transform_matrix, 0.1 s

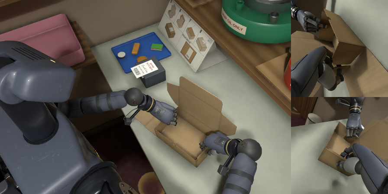R 487 -150 53, 0 14 -99, -4 99 14, 0, tips 16 54 122, 16 75 125, 6 46 63, -10 43 56, -22 42 51. L 507 75 30, 57 5 -82, -9 100 0, 0, tips 16 -37 107, 19 -49 108, 7 -45 62, -10 -43 56, -22 -41 51. Base. Camera 42 -448 1064, 35 52 -78, 76 -65 -10
right matrix: -0.999 -0.043 -0.004 0.487 -0.043 0.989 0.142 -0.150 -0.002 0.142 -0.990 0.053; gripper: 0.000; thumb: 0.016 0.054 0.122; index: 0.016 0.075 0.125; middle: 0.006 0.046 0.063; ring: -0.010 0.043 0.056; little: -0.022 0.042 0.051
left matrix: -0.814 -0.093 0.573 0.507 -0.079 0.996 0.050 0.075 -0.575 -0.004 -0.818 0.030; gripper: 0.000; thumb: 0.016 -0.037 0.107; index: 0.019 -0.049 0.108; middle: 0.007 -0.045 0.062; ring: -0.010 -0.043 0.056; little: -0.022 -0.041 0.051
base: 0.000 0.000 0.000

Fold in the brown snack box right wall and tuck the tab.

right matrix: -0.999 -0.037 -0.008 0.487 -0.038 0.990 0.137 -0.152 0.003 0.137 -0.991 0.048; gripper: 0.007; thumb: 0.016 0.044 0.124; index: 0.017 0.087 0.125; middle: 0.006 0.046 0.064; little: -0.021 0.041 0.052
left matrix: -0.816 -0.094 0.570 0.508 -0.078 0.996 0.053 0.075 -0.573 -0.001 -0.820 0.028; thumb: 0.020 -0.056 0.095; index: 0.023 -0.033 0.095; middle: 0.007 -0.045 0.063
